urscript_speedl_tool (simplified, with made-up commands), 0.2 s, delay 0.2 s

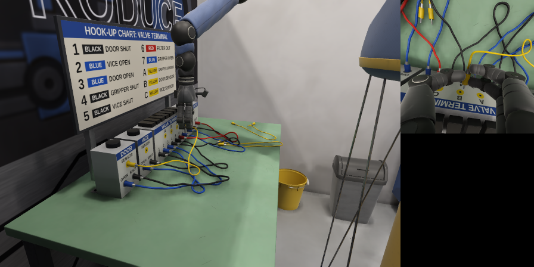R -52 316 964, 1 100 0, -16 0 -99, 4, tips 0 -14 158, 15 13 159, -15 12 160. Base. Camera 1287, 0 33 94, 100 0 0

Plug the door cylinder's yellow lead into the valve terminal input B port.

speedl(in_tool([-0.051, -0.009, 0.029, 0.03, 0.00, 0.02]), a=5)
rq_move(255)
set_thumb([0.000, 0.005, -0.003])
set_index([0.000, -0.006, -0.002])
set_middle([0.000, 0.000, 0.000])
set_base([0.000, 0.000, 0.00])
